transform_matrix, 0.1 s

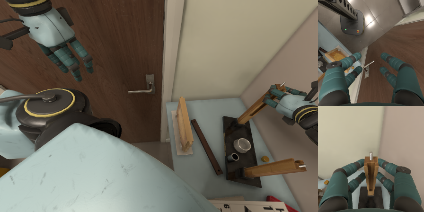R 607 -92 1159, 80 43 -42, 47 -88 1, 21, tips 18 -18 130, 19 19 130, -19 18 131, -19 -18 131. L 168 389 1291, 0 0 -100, -11 99 0, 41, tips 19 29 131, 19 -29 131, -19 -29 131, -19 29 131. Base. Camera 106 46 1519, 42 35 -84, 65 -76 0
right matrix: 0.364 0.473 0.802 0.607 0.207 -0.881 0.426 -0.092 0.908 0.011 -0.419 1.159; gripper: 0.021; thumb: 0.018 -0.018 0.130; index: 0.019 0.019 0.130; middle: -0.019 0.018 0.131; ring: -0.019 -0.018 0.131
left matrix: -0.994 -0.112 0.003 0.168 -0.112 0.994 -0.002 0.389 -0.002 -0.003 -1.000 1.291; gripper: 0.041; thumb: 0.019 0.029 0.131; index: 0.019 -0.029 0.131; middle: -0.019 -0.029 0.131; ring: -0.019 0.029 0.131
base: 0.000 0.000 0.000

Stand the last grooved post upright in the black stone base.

right matrix: 0.366 0.473 0.802 0.606 0.208 -0.881 0.425 -0.092 0.907 0.011 -0.421 1.139; gripper: 0.005; thumb: 0.018 0.010 0.117; index: 0.019 -0.025 0.099; middle: -0.019 -0.027 0.096; ring: -0.019 0.025 0.102
left matrix: -0.994 -0.112 0.003 0.168 -0.112 0.994 -0.003 0.389 -0.002 -0.003 -1.000 1.291
base: 0.000 0.000 0.001
